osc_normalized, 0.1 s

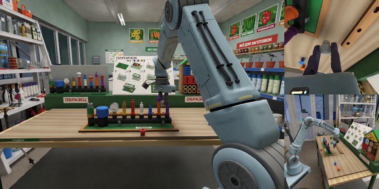R 482 -286 116, 0 0 -100, 99 -16 0, 25. Base. Camera 42 324 288, 67 -72 -18, -73 -69 0

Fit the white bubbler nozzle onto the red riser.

[0.041, 0.130, 0.076, 0.004, 0.001, 0.030, 0.57, 0.000, 0.000, 0.000]
